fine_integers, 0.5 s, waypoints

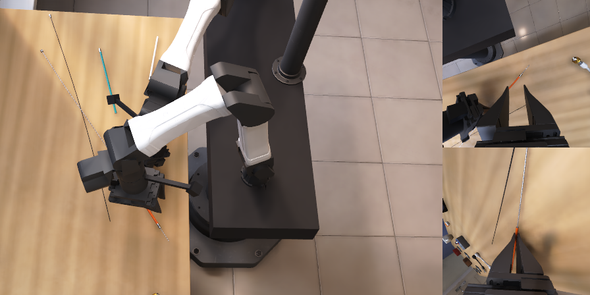R 367 258 14, 28 48 -83, -73 -45 -51, 4. L 284 401 110, -16 -1 -99, 23 97 -5, 30. Camera 362 1029 1487, -14 -48 -86, -99 4 13
36731,25755,1405,-22695,11631,-381,446,28353,40073,10978,-3551,-29569,487,3000

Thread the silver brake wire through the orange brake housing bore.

36500,25518,621,-22833,11797,-176,1946,28287,40076,10961,-3501,-29537,473,3000
